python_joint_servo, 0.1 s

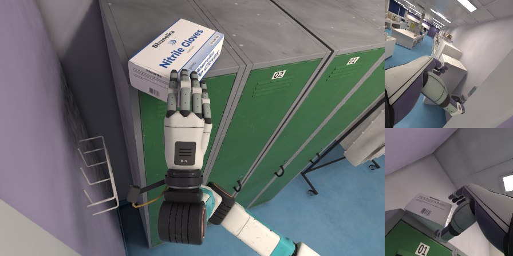R joints 92 13 -34 91 -56 -86 18, 513 -262 1834, 44 -89 -6, 3 -6 100, 87, tips 15 -4 122, 22 98 121, 4 99 123, -13 98 120, -27 94 102. L joints 118 47 -35 110 55 -115 111, 396 254 1796, 82 -46 -33, -53 -84 -14, 93, tips 15 10 122, 21 -103 119, 4 -105 123, -13 -106 119, -28 -102 98. Torso joints 639. Camera 395 29 2143, 16 -61 -78, -91 -39 12
right.servo_j([1.614, 0.232, -0.592, 1.594, -0.978, -1.496, 0.316])
right.gripper.move(0.087)
right.move_thumb(0.015, -0.004, 0.122)
right.move_index(0.022, 0.098, 0.121)
right.move_middle(0.004, 0.099, 0.123)
right.move_ring(-0.013, 0.098, 0.120)
right.move_little(-0.027, 0.094, 0.102)
left.servo_j([2.053, 0.826, -0.611, 1.919, 0.965, -2.008, 1.942])
left.gripper.move(0.093)
left.move_thumb(0.015, 0.010, 0.122)
left.move_index(0.021, -0.103, 0.119)
left.move_middle(0.004, -0.105, 0.123)
left.move_ring(-0.013, -0.106, 0.119)
left.move_little(-0.028, -0.102, 0.098)
torso.move(0.639)

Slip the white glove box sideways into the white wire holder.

right.servo_j([1.561, 0.291, -0.517, 1.767, -0.838, -1.446, 0.274])
right.gripper.move(0.088)
right.move_index(0.021, 0.098, 0.121)
right.move_little(-0.028, 0.097, 0.101)
